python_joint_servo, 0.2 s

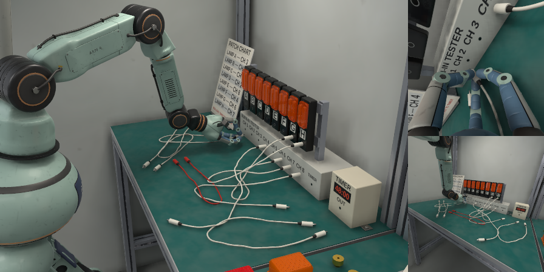R joints -24 63 94 -149 50 -12, 649 215 35, 89 0 -46, -46 1 -89, 6, tips 0 -12 143, 8 4 145, -11 6 145. Torso joints 280. Base. Camera 23 -1136 681, 32 86 -40, 94 -35 -2
arm.servo_j([-0.424, 1.093, 1.640, -2.609, 0.866, -0.205])
arm.gripper.move(0.006)
arm.move_thumb(0.000, -0.012, 0.143)
arm.move_index(0.008, 0.004, 0.145)
arm.move_middle(-0.011, 0.006, 0.145)
torso.move(0.280)
base.move(0.000, 0.000, 0.000)

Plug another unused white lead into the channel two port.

arm.servo_j([-0.419, 1.096, 1.608, -2.573, 0.827, -0.237])
arm.gripper.move(0.017)
arm.move_thumb(0.000, 0.002, 0.135)
arm.move_index(-0.022, -0.007, 0.122)
arm.move_middle(0.022, -0.009, 0.119)
